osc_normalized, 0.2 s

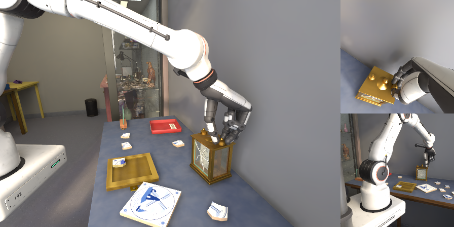R 769 81 158, -1 -1 -100, 94 34 -1, 13, tips 22 49 176, 34 82 178, 9 84 178, -14 58 83, -31 58 75. Base. Camera 627 -439 398, -4 95 -30, 100 4 -1

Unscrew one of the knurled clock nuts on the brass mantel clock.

[0.001, -0.003, -0.004, 0.003, -0.014, 0.321, 1.00, 0.000, 0.000, 0.000, 0.000, 0.000, 0.000, 0.000, 0.000, 0.000, 0.000, 0.000, 0.000, 0.000, 0.000, 0.000, 0.000, 0.000, 0.000]
